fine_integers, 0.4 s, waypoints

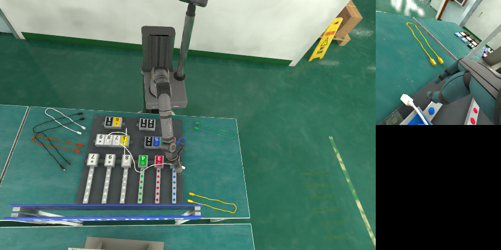R 636 87 75, -5 26 -97, 98 17 0, 12, tips 12 22 105, 13 57 105, 5 36 62. Base. Camera 973 -115 1366, -44 20 -88, 14 98 15
63629,8704,7492,-18824,-22444,-2466,1171,1244,2202,10462,1265,5653,10512,486,3614,6178,0,0,0

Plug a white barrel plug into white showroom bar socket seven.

60596,9969,3618,-23330,-20495,-641,1175,1291,2163,10498,1252,5629,10548,474,3612,6187,-4,11,2
